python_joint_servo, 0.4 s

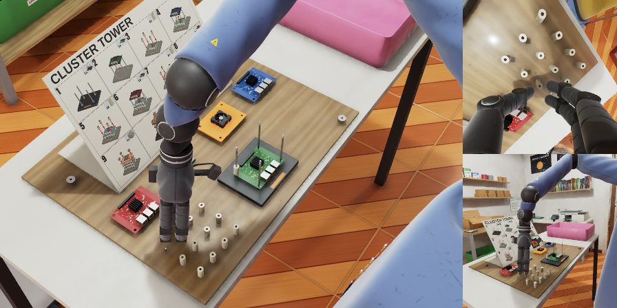R joints 119 5 -116 119 -43 16 57, 513 194 53, -11 19 -98, -84 50 19, 19, tips 0 -21 176, 15 20 178, -15 21 178. Torso joints 554. Camera -79 463 1088, 51 -35 -78, -57 -82 0
arm.servo_j([2.083, 0.079, -2.024, 2.080, -0.753, 0.286, 1.000])
arm.gripper.move(0.019)
arm.move_thumb(0.000, -0.021, 0.176)
arm.move_index(0.015, 0.020, 0.178)
arm.move_middle(-0.015, 0.021, 0.178)
torso.move(0.554)

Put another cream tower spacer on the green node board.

arm.servo_j([2.069, 0.071, -2.042, 2.081, -0.741, 0.263, 0.997])
arm.gripper.move(0.003)
arm.move_thumb(0.000, -0.013, 0.176)
arm.move_index(0.015, 0.012, 0.178)
arm.move_middle(-0.015, 0.011, 0.178)
torso.move(0.553)
